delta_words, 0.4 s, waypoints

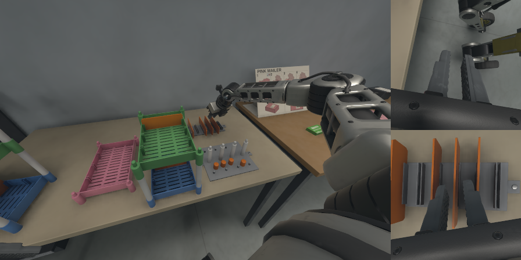R 91 369 613, -26 83 49, 88 0 47, 20. L -294 315 40, 55 82 15, 26 0 -97, 16. Base. Head -30 37. Camera 471, 0 61 80, 100 0 0

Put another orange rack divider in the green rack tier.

R right 16 down 6 away 35 tipaway 1 cw 12 L down 1 tipaway 0 B500500500
